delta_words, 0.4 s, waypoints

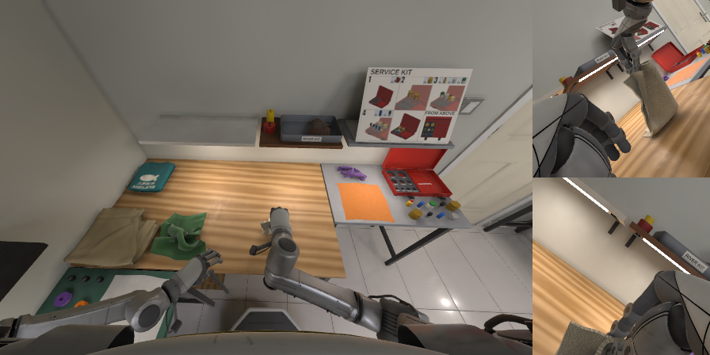R 37 647 344, 1 92 38, 4 -38 92, 0, tips 17 41 135, 25 55 136, 3 55 135, -11 51 131. L -194 725 198, 33 85 41, -53 53 -67, 34, tips 14 -25 134, 25 -76 135, 6 -76 136, -11 -76 131. Base. Head 0 48. Camera 837, 0 75 67, 100 0 0

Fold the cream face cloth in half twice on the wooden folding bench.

R left 1 down 18 near 19 tipaway 2t507544475i493474486m502487493r500501500 L right 0 ccw 1 open 1t500500500i500500500m500500500r500500500 B500500500
